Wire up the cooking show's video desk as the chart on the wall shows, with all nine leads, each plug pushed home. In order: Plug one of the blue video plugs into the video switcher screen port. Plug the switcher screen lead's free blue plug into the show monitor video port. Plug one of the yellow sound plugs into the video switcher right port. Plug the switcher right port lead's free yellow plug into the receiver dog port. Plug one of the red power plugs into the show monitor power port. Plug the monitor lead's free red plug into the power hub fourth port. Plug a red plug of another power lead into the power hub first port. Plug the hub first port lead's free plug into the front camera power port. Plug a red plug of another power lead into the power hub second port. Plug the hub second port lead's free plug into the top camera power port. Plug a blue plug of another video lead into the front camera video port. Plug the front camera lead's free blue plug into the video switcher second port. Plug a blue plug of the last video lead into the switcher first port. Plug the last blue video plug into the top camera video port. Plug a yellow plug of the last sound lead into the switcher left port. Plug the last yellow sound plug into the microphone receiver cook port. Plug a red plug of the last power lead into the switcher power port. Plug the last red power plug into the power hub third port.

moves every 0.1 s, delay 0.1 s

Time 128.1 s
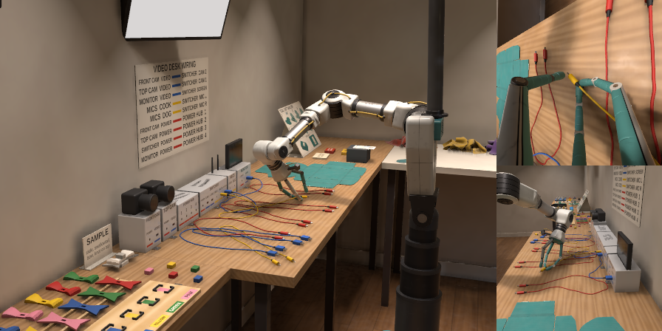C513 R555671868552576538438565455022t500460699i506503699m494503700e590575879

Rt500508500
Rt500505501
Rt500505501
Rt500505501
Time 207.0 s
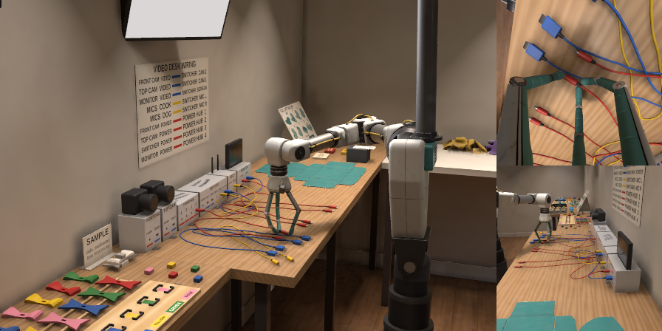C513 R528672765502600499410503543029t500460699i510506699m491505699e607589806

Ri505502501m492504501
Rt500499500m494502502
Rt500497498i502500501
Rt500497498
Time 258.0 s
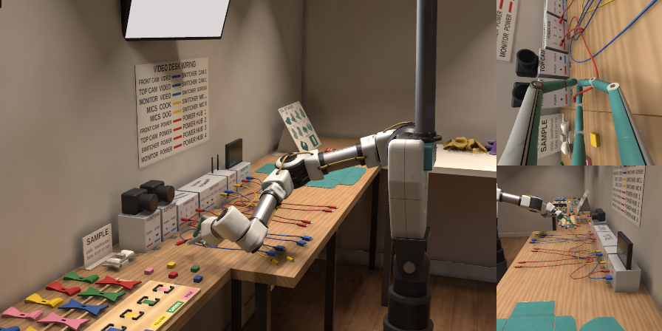C513 R458662714462545581498587451002t500489699i503500699m493504700e536610731

R505497496494533493500e489475436
R505497496493533493500e495488431
R505498496494529494500
R504498497495519496500
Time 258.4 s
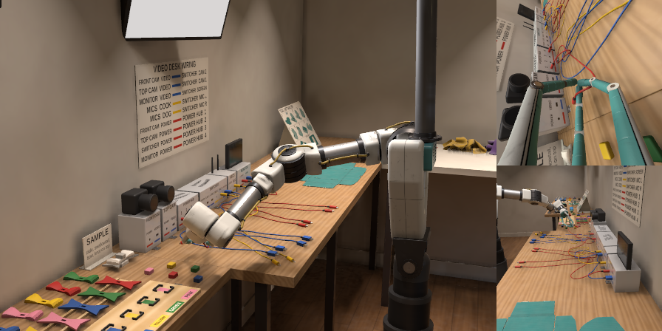C513 R462662714497551586486585449002t500489699i503500699m493504700e532600711

hold
R502498500499503500500
R502499501
hold
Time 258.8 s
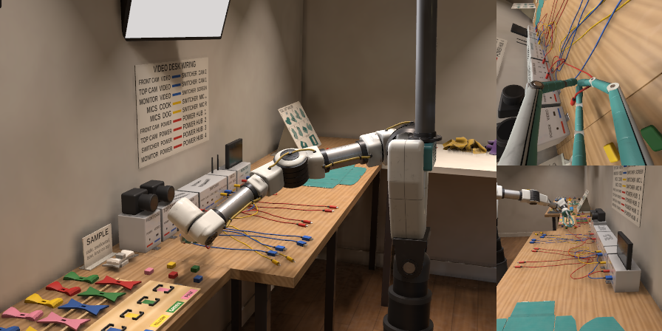C513 R463662713509554584482584448002t500489699i503500699m493504700e533601700

hold
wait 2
R502499501
R503499501
hold
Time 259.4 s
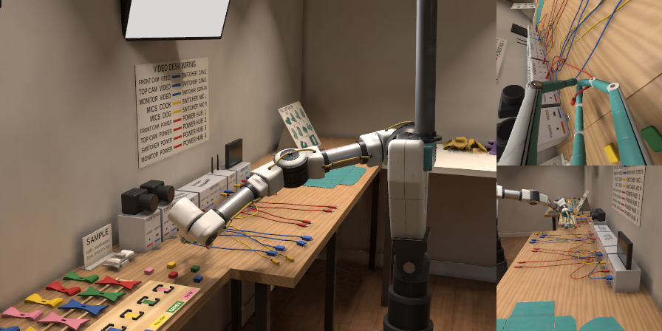C513 R463662714509554584482584448002t500489699i503500699m493504700e533601700

hold
hold
R502498501500502500500
hold
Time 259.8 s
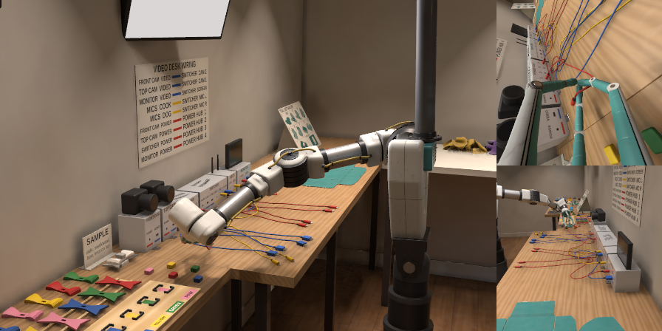C513 R463662714509554584482584448002t500489699i503500699m493504700e533601701

hold
hold
hold
R504499500496499500500e497492514
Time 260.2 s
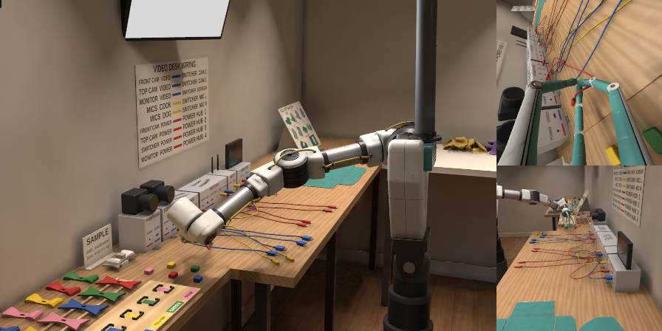C513 R463662714511554584481584449002t500489699i503500699m493504700e533601700

R506500500492497500500e496483532
R510500502483493501500e493468559
R514500502476490501500e497456574
R517500503471488500500e504450581
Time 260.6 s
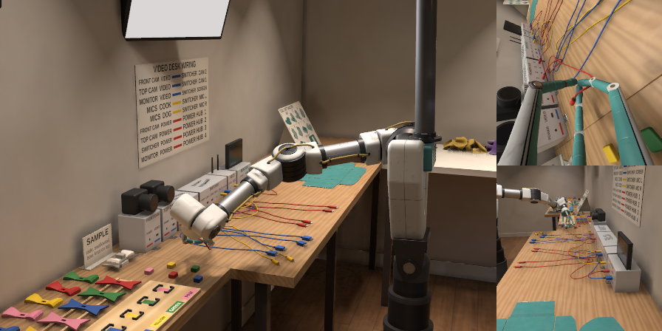C513 R464663714508560580483580442002t500489699i503500699m493504700e531596709

R519502503469488499500e511453578
R519504503468488497500e517466575
R517506503468488496500e521481571
R515507502469488496500e523498566
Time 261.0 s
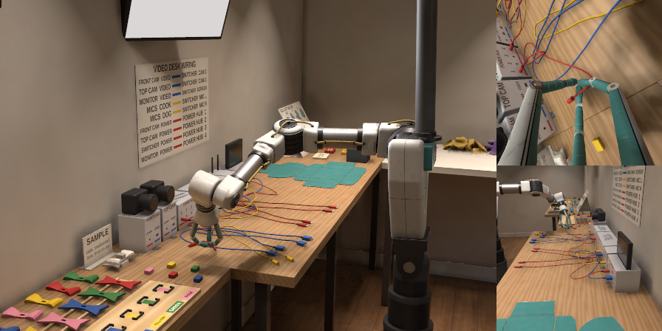C513 R469666714498582557493557418002t500489699i503500699m493504700e533581735

R512508502473488496500e523512557
R508508501479490497500e519516542
R505507501485493497500e514515528
R503504499491496498500
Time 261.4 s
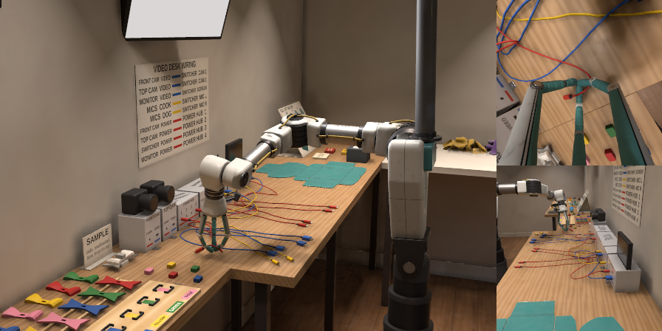C513 R473670713497596528507528404002t500489699i503500699m493504700e541582755

hold
R501500498
hold
hold
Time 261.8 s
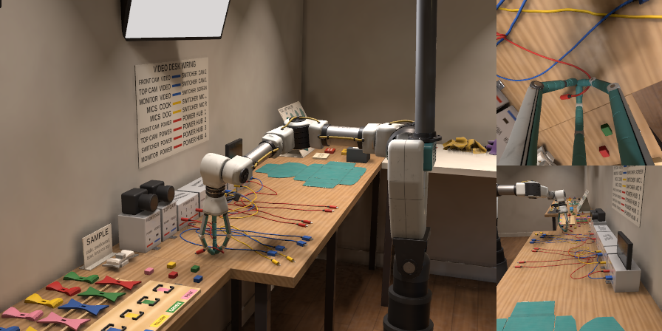C513 R473671713498598520511521403002t500489699i503500699m493504700e543584758

hold
hold
hold
R500500498
hold
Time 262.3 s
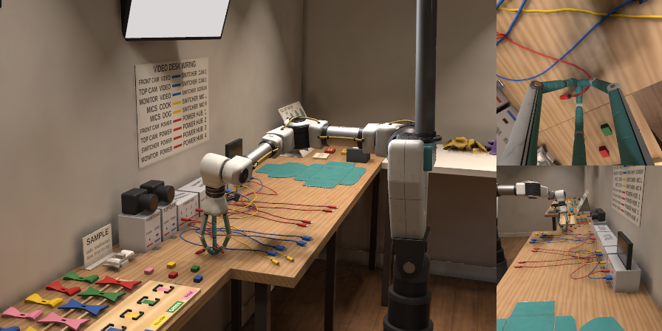C513 R473671713498598520511521403002t500489699i503500699m493504700e543584758

hold
hold
hold
hold
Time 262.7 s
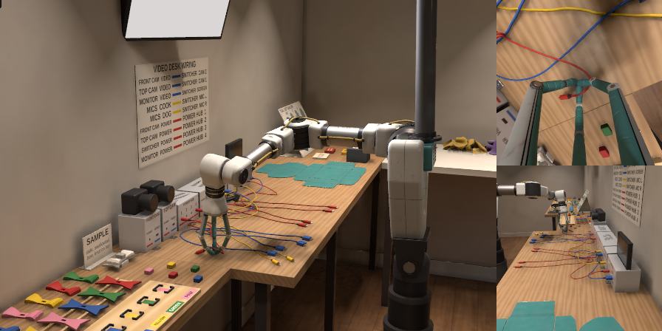C513 R473671712498598520511521403002t500489699i503500699m493504700e542584758

Rt500495499i503504499m496502499
hold
Rt500494500i503503499m496502499
Rt500492501i506503500m495503500
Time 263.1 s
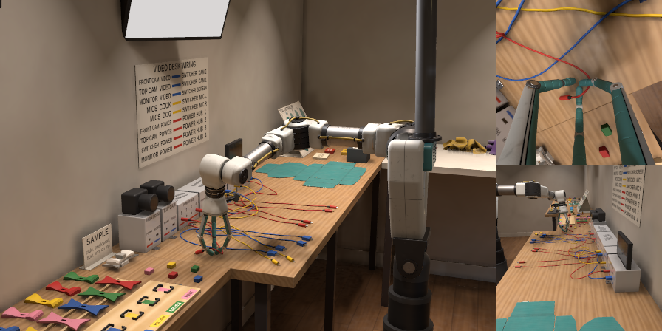C513 R473671712498598520511521403009t500484699i505503698m490506699e542584758

Rt500492501i506504501m494503500
Rt500493500i507504501m495503500
Rt500493500i507504501
Rt500493500i506504501
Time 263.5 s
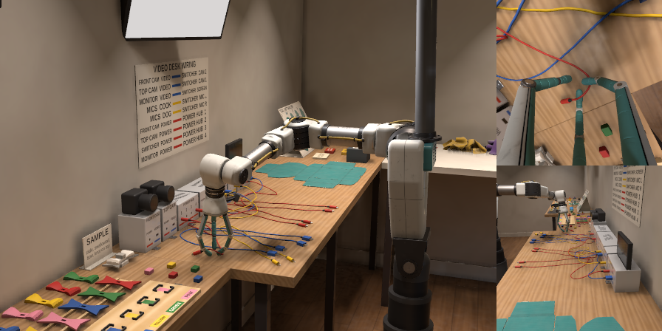C513 R473671712498598520511521403026t500475699i512507699m484510699e542584758

Rt500492500
Rt500492500i502501500
Rt500492500
hold
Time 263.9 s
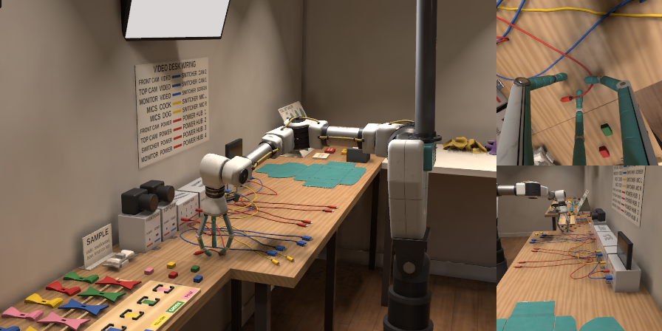C513 R473671712498598520511521403037t500464699i516509699m483510699e542584758

Rt500497500
hold
hold
hold
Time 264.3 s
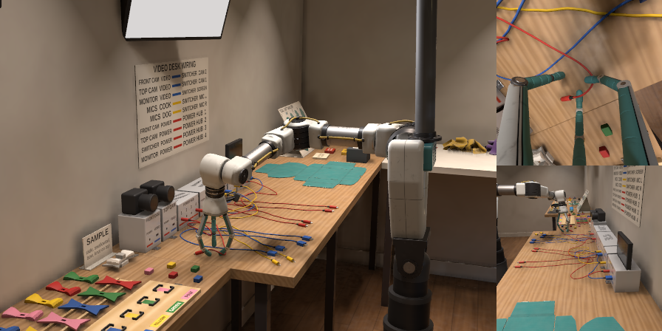C513 R473671712498598520511521403040t500460699i517509699m483510699e542584758

hold
hold
hold
hold
hold
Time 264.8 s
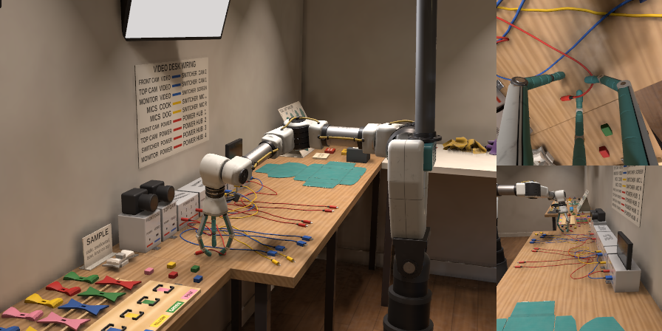C513 R473671712498598520511521403040t500460699i517509699m483510699e542584758

hold
hold
hold
hold
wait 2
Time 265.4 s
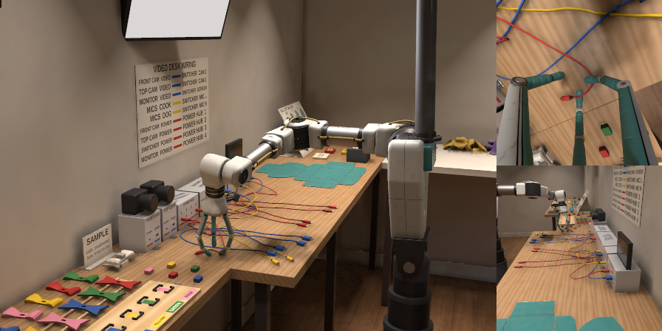C513 R473671712498598520511521403040t500460699i517509699m483510699e542584758

R499498498497497500500
R497499497494494499500
R493499496488487498500
R489500496484481496500
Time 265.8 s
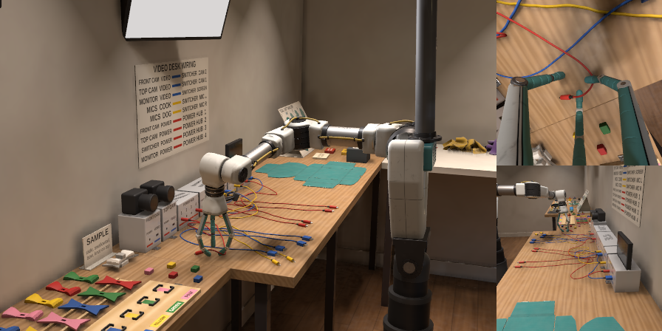C513 R473671712498599517515517403040t500460699i517509699m483510699e543584759

R486499495482475495500
R486499494484471495500
R487499493488469496500
R488498493492467497500
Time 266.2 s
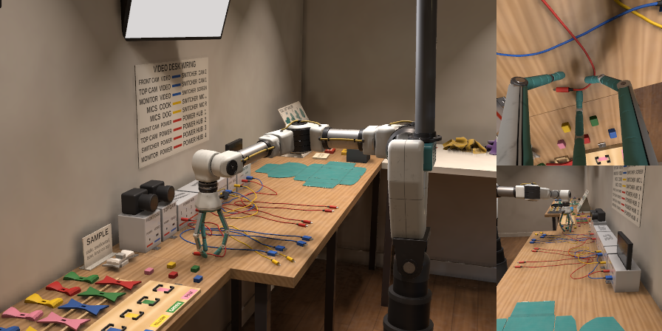C513 R468672709502600498541497409040t500460699i517510699m483510699e544588761

R490497494497466498500e492500484
R492494496501466501500
R496491499504469504500
R499490501505473506500
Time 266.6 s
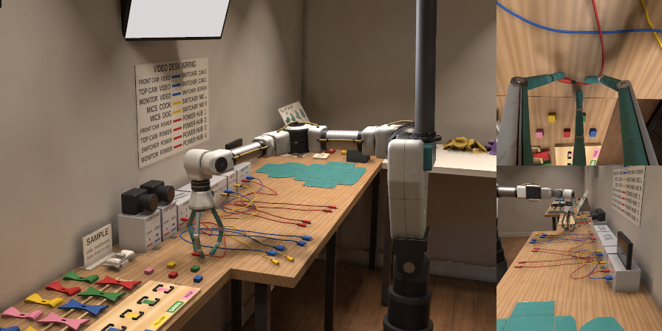C513 R465671708505600495572493431040t500460699i517510699m483510699e542588757

R501490503504481506500
R501492502503487505500
R501494501
hold
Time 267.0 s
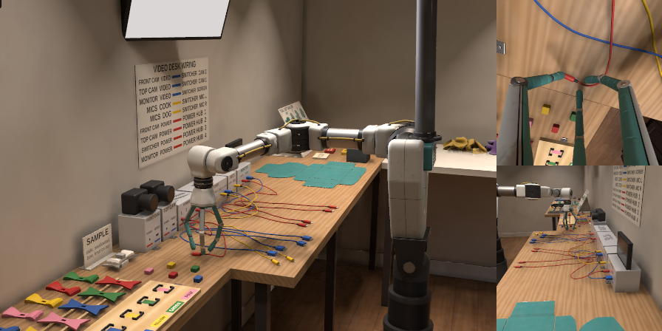C513 R465668709499600500585501448040t500460699i517510699m483510699e543586758

hold
R501499499
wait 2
R499501499501499500500
R498503499501498500500
R497504498501497500500
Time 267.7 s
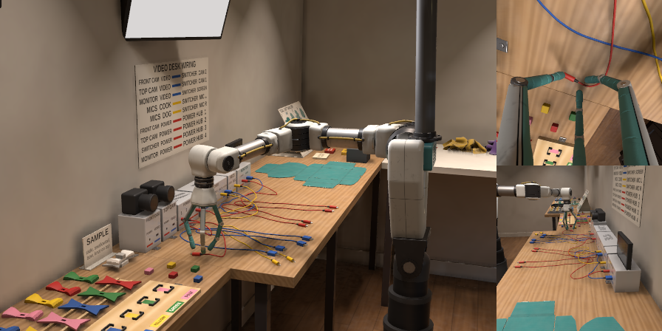C513 R465668709498600500586502449040t500460699i517510699m483510699e543586759

R497505498501497500500
R498506498
R499506498
R500506499
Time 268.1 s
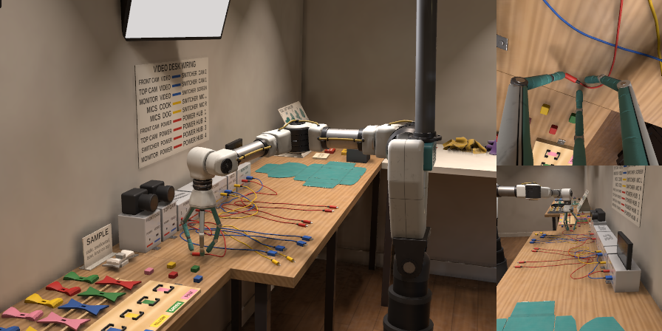C513 R463670709498600501587502452040t500460699i517510699m483510699e542587757

R499504500
R499503500
R499502500
hold
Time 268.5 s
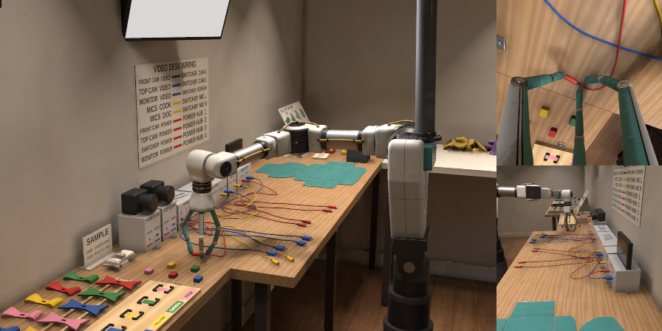C513 R463672709498600502588502452040t500460699i517510699m483510699e542588757

R500501499
hold
hold
hold
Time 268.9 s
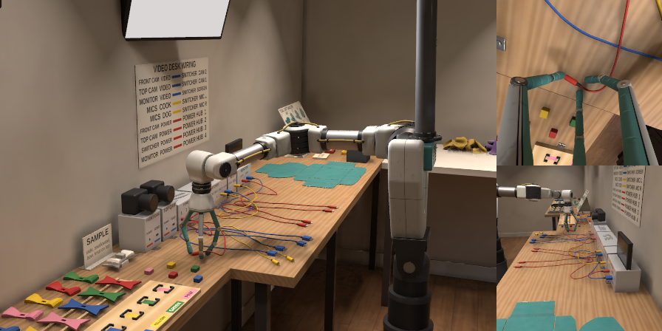C513 R463672709498600502588502452040t500460699i517510699m483510699e542588757

hold
Ri496498501m504497501
Rt500501500
Ri496498501m504497501
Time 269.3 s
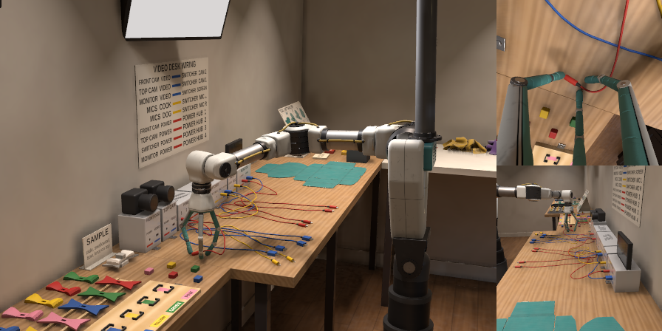C513 R463672709498600502588502452039t500460699i516509700m484509700e542589757

Ri494497500m506497500
Rt500502500i494496499m507496499
Rt500502501i494496499m506497499
hold
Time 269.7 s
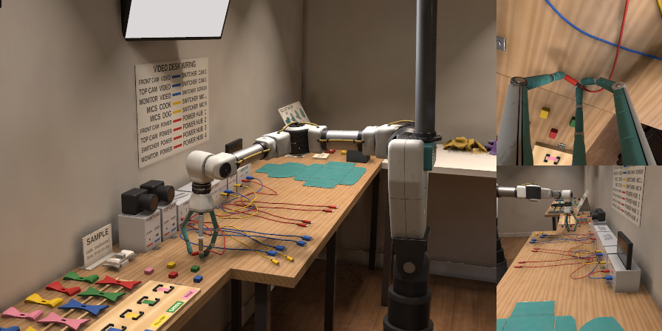C513 R463672709498600502588502452028t500460699i509505700m491505700e542589757

Ri498499500
Rt500500499
hold
Rt500499498
